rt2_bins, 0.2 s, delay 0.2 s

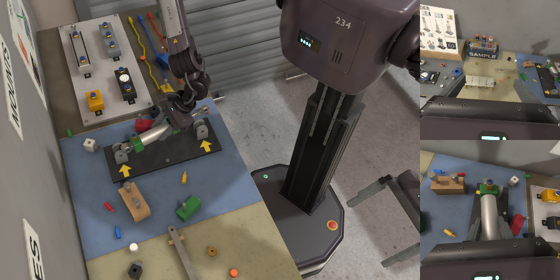R 401 -324 120, 51 -31 -80, -29 -94 19, 37. L 452 324 451, 65 -38 -66, -46 -89 5, 110. Base. Camera 893 322 1189, -43 -39 -81, -67 74 1

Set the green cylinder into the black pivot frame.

0 129 124 121 128 125 123 255 128 128 128 128 128 128 0 128 128 128
